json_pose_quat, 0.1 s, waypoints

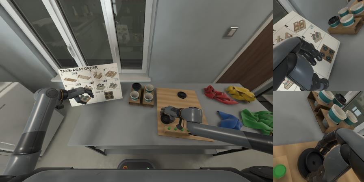R 420 -216 32, 0 0 -100, 81 59 0, 55, tips 16 10 124, 27 80 125, 6 82 125, -13 41 58. L 508 342 134, 13 -21 -97, -77 60 -23, 44, tips 17 -17 124, 26 -77 124, 6 -77 124, -15 -77 121. Base. Head 0 49. Camera 128 0 654, 66 0 -75, 0 -100 0
{"right": {"position": [0.420, -0.216, 0.032], "rotation": [0.000, -0.454, -0.891, -0.001], "gripper": 0.055, "thumb": [0.016, 0.010, 0.124], "index": [0.027, 0.080, 0.125], "middle": [0.006, 0.082, 0.125], "ring": [-0.013, 0.041, 0.058]}, "left": {"position": [0.508, 0.342, 0.134], "rotation": [0.013, -0.432, 0.893, -0.124], "gripper": 0.044, "thumb": [0.017, -0.017, 0.124], "index": [0.026, -0.077, 0.124], "middle": [0.006, -0.077, 0.124], "ring": [-0.015, -0.077, 0.121]}, "base": [0.000, 0.000, 0.000], "head": [0.001, 0.849]}

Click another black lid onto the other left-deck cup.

{"right": {"position": [0.420, -0.216, 0.062], "rotation": [0.004, -0.454, -0.891, 0.001], "gripper": 0.041, "thumb": [0.019, 0.040, 0.119], "index": [0.026, 0.066, 0.123], "middle": [0.006, 0.067, 0.122]}, "left": {"position": [0.507, 0.341, 0.134], "rotation": [0.012, -0.431, 0.893, -0.125], "index": [0.027, -0.077, 0.124]}, "head": [-0.012, 0.850]}
